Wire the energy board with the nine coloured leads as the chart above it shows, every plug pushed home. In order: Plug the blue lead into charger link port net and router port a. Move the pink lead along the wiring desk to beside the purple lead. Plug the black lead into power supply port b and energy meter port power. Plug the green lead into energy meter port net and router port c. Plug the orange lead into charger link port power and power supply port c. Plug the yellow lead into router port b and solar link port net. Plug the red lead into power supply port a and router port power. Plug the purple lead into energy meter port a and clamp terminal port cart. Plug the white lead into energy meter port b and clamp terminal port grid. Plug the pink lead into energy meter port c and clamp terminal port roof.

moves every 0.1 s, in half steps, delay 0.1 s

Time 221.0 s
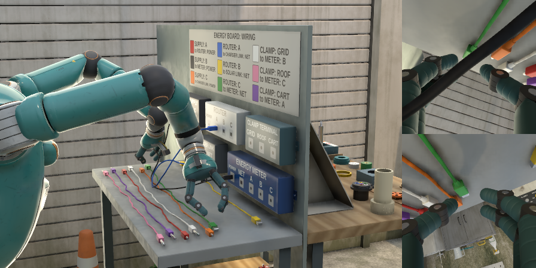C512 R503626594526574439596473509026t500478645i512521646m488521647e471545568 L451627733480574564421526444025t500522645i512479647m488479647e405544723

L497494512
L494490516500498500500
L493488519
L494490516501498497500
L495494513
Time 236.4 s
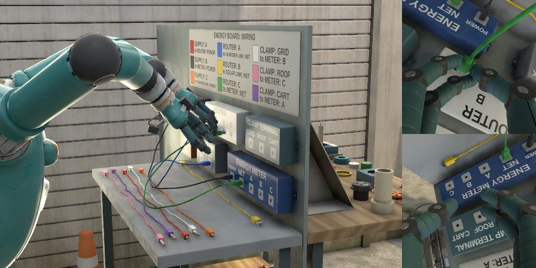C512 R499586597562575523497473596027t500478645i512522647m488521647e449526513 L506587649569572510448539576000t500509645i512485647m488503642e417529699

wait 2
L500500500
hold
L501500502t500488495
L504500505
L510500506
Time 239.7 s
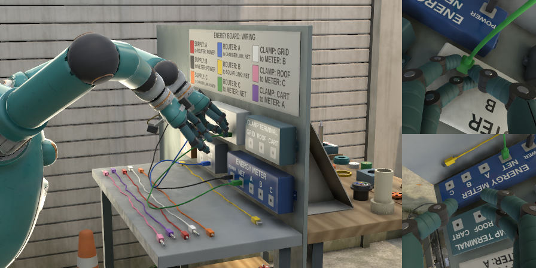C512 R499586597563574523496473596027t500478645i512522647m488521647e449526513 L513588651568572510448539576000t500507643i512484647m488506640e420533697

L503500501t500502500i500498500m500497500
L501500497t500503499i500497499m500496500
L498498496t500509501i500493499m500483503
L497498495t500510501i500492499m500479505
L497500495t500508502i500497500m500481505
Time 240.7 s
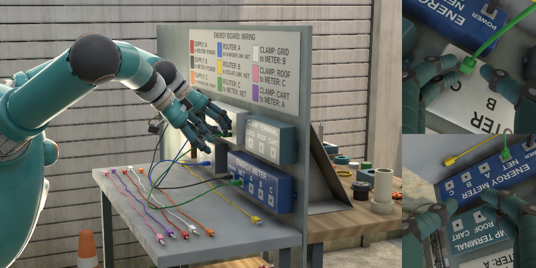C512 R499586598562575523496473596027t500478645i512522647m488521647e449526513 L512587650569572510448539576026t500522645i512478647m488480646e419532696

L468466489m500499500
L465466488
L470472488
L483482493
L495494498
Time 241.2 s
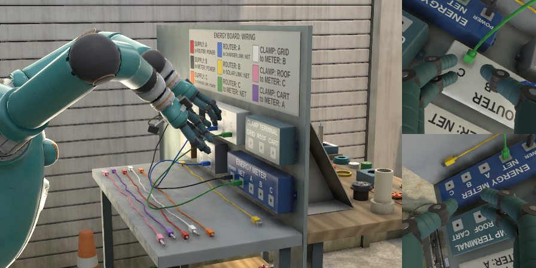C512 R499586598562575523496473596027t500478645i512522647m488521647e449526513 L504579647569572510448539576027t500522645i512478647m488479646e415525697

hold
hold
R501504497499506498500t500502501i500498500m500498500 L486500498500494500500
R501508497499514498500t500506499i500495499m500495499 L469500495501488502500t500494498i500505499m500505499
R502512495500524500500t500502500i500498500m500498500 L446500488501478502500t500498500i500502500m500502500
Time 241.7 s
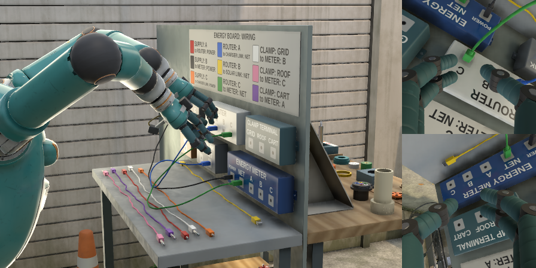C512 R499587597564574521500473596025t500479645i512521647m488521647e449526513 L501578646568572513445539574026t500522645i512479647m488479646e415524697

R504516494500530500500 L427500486501470502500t500491497i500507498m500506498
R503520492502534499500e519484544 L421502493502466504500t500502501i500500501m500499500e489468472
R503522492502538499500 L426504507502464504500t500502501i500499501m500499501
R503522492500538500500 L436508528502464504500
R504524494500536500500 L446516550500464504500i500499500
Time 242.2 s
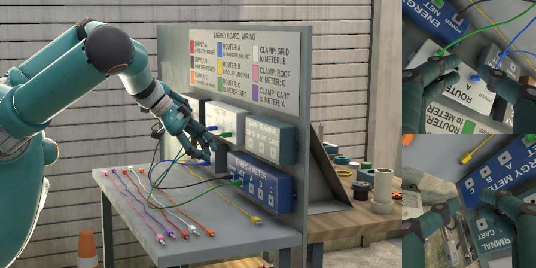C512 R500592595567574501529473592022t500480645i512519647m488519647e454523523 L481579646560573532425537556021t500519645i512482647m488481646e412517692

R504520494500536500500 L453516564500464504500
R503520492500536500500 L456516570502464504500e483494521
R505522491500536500500e514498549 L454518571502464504500e483494521
R505522491500536500500 L453518569502464504500
R506520493500538500500 L458518571502464504500
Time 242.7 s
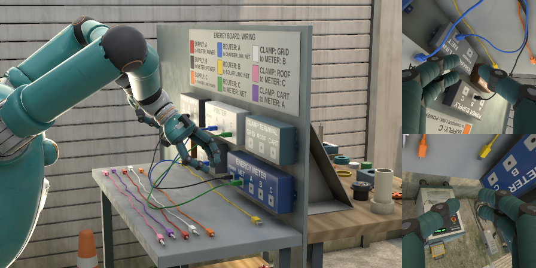C512 R501598592563574477559473576022t500480645i512519647m488519647e459523536 L468583665543575551410534527022t500520645i512481647m488481647e408516697

R506524493500538500500 L464522573500462504500
R506522493500536500500 L471528574500464504500
R505522491500536500500 L477534573502464504500e495516527
R505522491500536500500 L482538573502464504500e498518523
R505520491500536500500 L484538574502464504500e497520526
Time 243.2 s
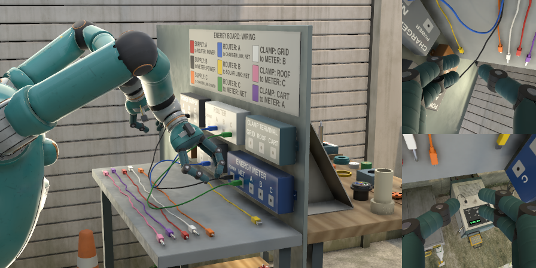C512 R503604589551574456582473551022t500480645i512519647m488519647e464526548 L459591686521575563405531495022t500520645i512481647m488481647e406519705

R506522490500536500500 L488540577502464504500
R506522490502536499500 L488540577502466504500
R505522491500536500500 L489542574501466502500
R503524492500532500500e509518523 L492544571501466502500
R499536489500524500500e508518516 L493548570502466504500
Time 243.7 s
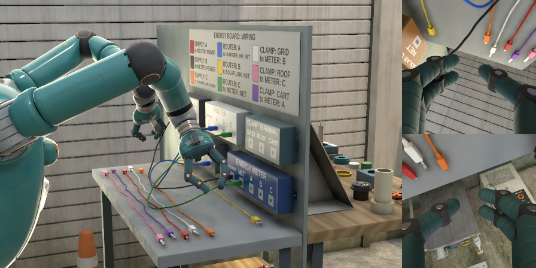C512 R504610586533574442594473520022t500480645i512519647m488519647e467531556 L455602707496575566411528463022t500520645i512481647m488481647e405527713

R494546487500518500500 L495552564501468502500
R489554485 L490554549501476502500e504528513
R485558487 L482556533501486502500
R486548489 L480558518
R492532493 L478558510
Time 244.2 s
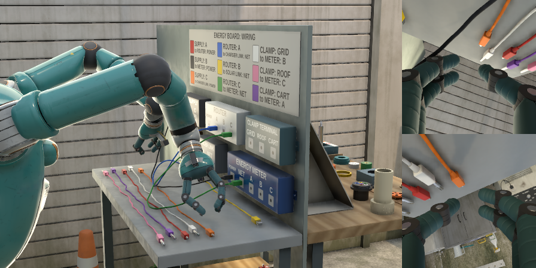C512 R501623582527574438596473509022t500480645i512519647m488519647e470538559 L451618721479574564421526444022t500520645i512481647m488481647e407536718

R496516497 L481546507
L487530504
L494514501
hold
hold
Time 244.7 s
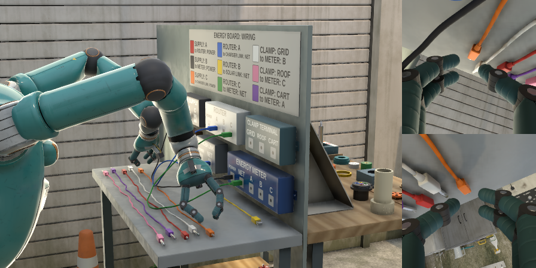C512 R500626582527574438596473509022t500480645i512519647m488519647e471540558 L447626722480574564421526445022t500520645i512481647m488481647e407541720

hold
R500506496t500502499i500498499m500498499 L498506505500496500500t500498499i500502499m500502499
R501512488501498502500t500507498i500494498m500494498 L495512509499492498500t500493498i500506498m500506498
R502520486501496502500t500503499i500497499m500497499 L494520512499490498500t500497499i500503499m500503499
R502524486t500507498i500494499m500494499 L494524512500492500500t500493498i500506499m500506499
R501524488t500497501i500502501m500502501 L495526509t500503501i500498501m500498501
R501522493t500496502 L498522505
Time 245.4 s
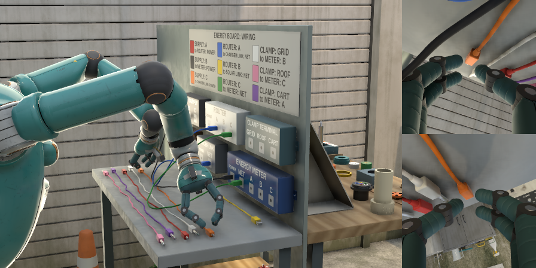C512 R500630579528574439596473511013t500485644i512515645m488515645e471542556 L446631724476574562425527440013t500515644i512485645m488485645e408544721

R501516497 L499514503t500505502
R502510499 L501508502
L500506500
Rt500497501
Rt500496501 Lt500503501
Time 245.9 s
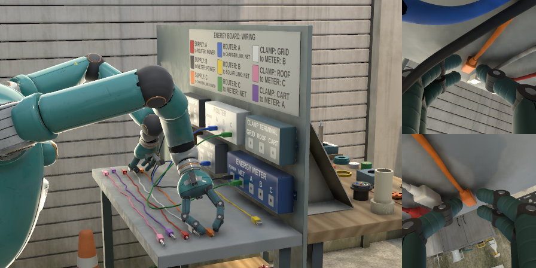C512 R500633578527574439596474511016t500484645i512517646m488517646e472544556 L445633725476574563425527439016t500516644i512483646m488483646e408546721

Lt500504502
R502508499501500497500t500501501i500497500m500497500 Lt500500501i500503500m500504500
R502506499t500502501i500496500m500496500 L502504504t500498501i500504500
R502504499t500502501m500496500 Lt500498501i500504500m500505500
Rt500503501i500496500m500496500 Lt500497501i500504500m500505500
Rt500503500i500496500m500496500 Lt500497501i500504500m500505500
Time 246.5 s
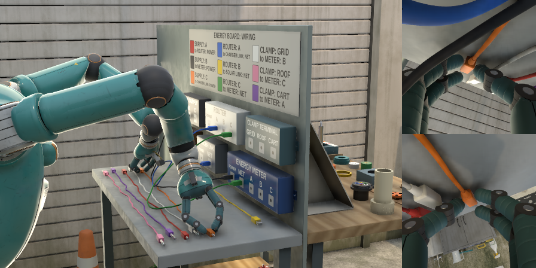C512 R500633578528575440596474511011t500487645i512514646m488514646e472544556 L445634725476574562425526439010t500513644i512486646m488486646e408546721

Rt500499500i500501500m500496500 Lt500502501i500499500m500505500
Rt500498500i500501500m500496500 Li500499500m500505500
Rm500496500 Lm500505500
Rm500495500 Lm500505500
Rm500498500 L498504501m500506500
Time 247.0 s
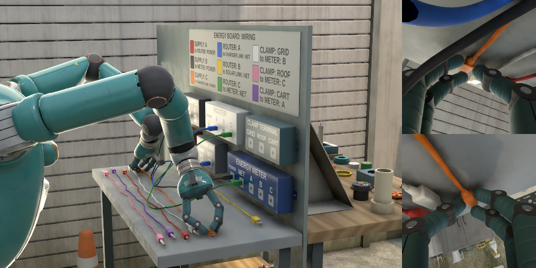C512 R501633578528575439596473511007t500487645i512514647m488508646e472544556 L446634725476574563425527440007t500513645i512486647m488492647e408546721

Rt500513495i500489496m500490496
R498498501t500526486i500478490m500480489e498494505 L498500501t500499500
R498490501t500534477i500471484m500473483 L496494500t500485494i500511496m500513494
R488478499500496500500t500528481i500472485m500481488 L487480495t500472485i500522490m500522487
R471466494500492500500t500522487i500474487m500488493 L473466486t500469481i500526487m500523485e482468504
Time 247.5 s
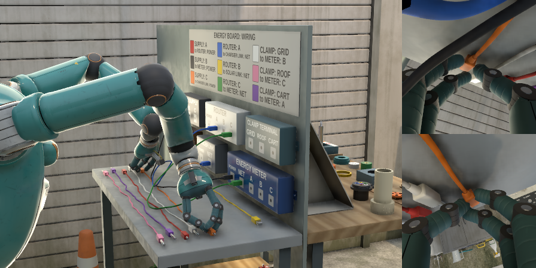C512 R500632578528574439596473511000t500493643i512513646m488497642e471543556 L445633725476574563425527440002t500512645i512487646m488499646e408545721

R445458486500486500500t500516492i500477490m500493497 L450456473t500477486i500522490m500515491
R424456481500480500500t500510496i500482492m500497499 L429452463t500483491i500518492m500509495
R409462477500478500500m500497499 L419458456500500500500t500487494i500516494m500506497
R410460479500478500500t500515493i500479491m500494497e478462473 L419460456500502500500t500484491i500519492m500509495
R431452491498476501500t500519489i500477489m500491494e476456483 L441462464501510502500t500480488i500522490m500512492e474466501
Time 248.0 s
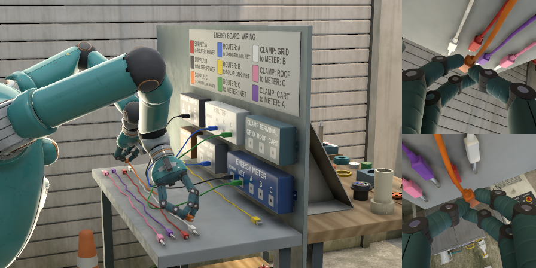C512 R484622574537575445593472525000t500492644i512513647m488498643e467533547 L430622717477575563425527440000t500508643i512486647m488503644e399536725

R456440510498476501500t500522487i500474487m500488493 L469458473501518502500t500476485i500524488m500515490
R483432535498478501500m500489493 L495454480500526500500t500477486m500515491
R503436556498478501500t500518490i500476488m500492495 L513452485498534501500t500483491i500520492m500510495
R507452579499476498500t500514493i500479490m500495497 L521452492499536503500t500488494i500516494m500506497
R503468594499476498500t500511495i500481492m500497499 L521452501501536502500
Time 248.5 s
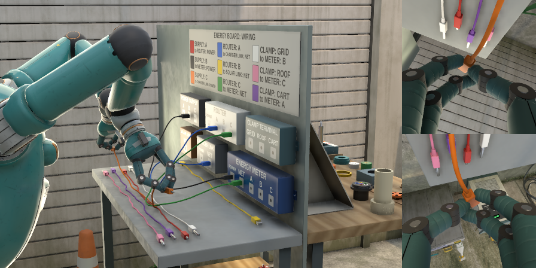C512 R474605580549574454584473546000t500493643i512513647m488497642e461522546 L424609710491575566414527457000t500507643i512486647m488504643e393527725

R502478601498476501500e493484574 L518454516500536500500i500517493
R501482604500476500500e491486573 L517456525500538500500
R499482605500476500500e491492569 L516458530500538500500
R499482605500476500500e490498567 L515458532500536500500
R500482602500476500500e488502563 L515458532500536500500
